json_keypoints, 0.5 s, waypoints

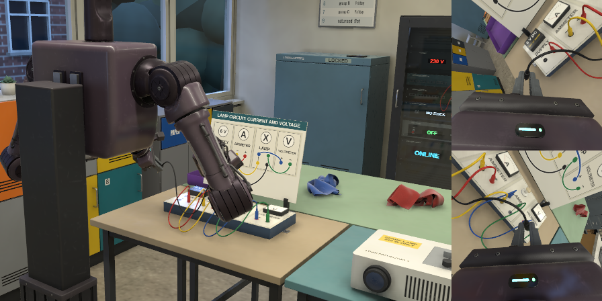R 524 -113 1035, 73 3 -69, 61 -50 62, 11. L 536 227 1032, 76 3 -65, -52 -57 -63, 11. Base. Camera -906 -1023 1546, 81 54 -23, 56 -83 2
{"right": {"points": [436.8, -116.0, 1117.0, 514.6, -105.0, 1025.0, 533.3, -120.3, 1044.1]}, "left": {"points": [444.6, 223.0, 1109.9, 527.5, 218.0, 1021.9, 543.5, 235.5, 1041.4]}, "base": [0.0, 0.0, 0.000]}

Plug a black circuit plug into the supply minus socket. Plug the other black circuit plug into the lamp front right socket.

{"right": {"points": [486.8, -122.0, 1075.9, 570.9, -83.6, 998.8, 581.3, -99.7, 1004.7]}, "left": {"points": [502.1, 222.5, 1071.7, 590.1, 191.0, 995.8, 598.8, 208.1, 1001.4]}, "base": [0.5, -0.5, 0.000]}
